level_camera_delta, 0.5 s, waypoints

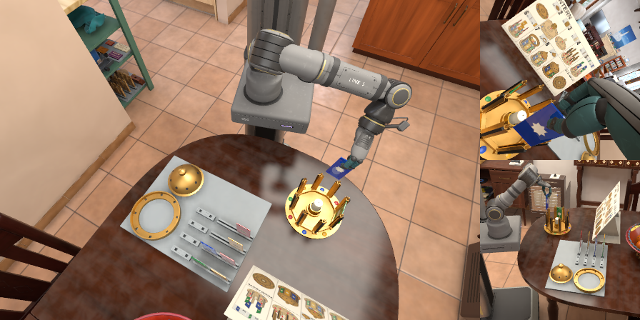R 292 663 359, -17 99 1, -47 -7 -88, 0, tips 13 33 104, 17 46 105, 4 45 105. Base. Camera 918, -2 87 49, 100 2 0

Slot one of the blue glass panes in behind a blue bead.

R497515500500490499500t499506498i500497498m500497499 B501500500
